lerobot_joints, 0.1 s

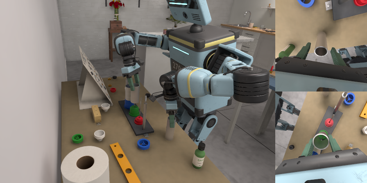R joints 109 14 -92 92 -69 79 -53, 398 41 1082, -20 23 -95, 77 64 -1, 48. L joints 123 62 -121 135 94 -81 44, 290 276 1000, -14 7 -99, -43 -90 0, 68. Torso joints 498. Base. Camera 705 910 1513, -31 -84 -45, -94 33 4
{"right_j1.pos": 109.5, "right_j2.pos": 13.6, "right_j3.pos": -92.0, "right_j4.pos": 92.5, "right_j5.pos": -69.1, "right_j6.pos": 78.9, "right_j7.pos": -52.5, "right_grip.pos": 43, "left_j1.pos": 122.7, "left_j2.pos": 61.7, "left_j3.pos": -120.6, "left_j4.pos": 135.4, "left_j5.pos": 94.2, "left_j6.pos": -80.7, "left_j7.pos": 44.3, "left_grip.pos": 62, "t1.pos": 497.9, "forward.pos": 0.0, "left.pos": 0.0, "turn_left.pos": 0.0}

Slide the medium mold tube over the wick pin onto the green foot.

{"right_j1.pos": 107.1, "right_j2.pos": 13.6, "right_j3.pos": -93.5, "right_j4.pos": 92.9, "right_j5.pos": -71.4, "right_j6.pos": 76.9, "right_j7.pos": -52.6, "right_grip.pos": 34, "left_j1.pos": 122.6, "left_j2.pos": 61.7, "left_j3.pos": -120.6, "left_j4.pos": 135.5, "left_j5.pos": 94.0, "left_j6.pos": -80.6, "left_j7.pos": 44.4, "left_grip.pos": 62, "t1.pos": 497.8, "forward.pos": 0.1, "left.pos": 0.0, "turn_left.pos": 0.0}
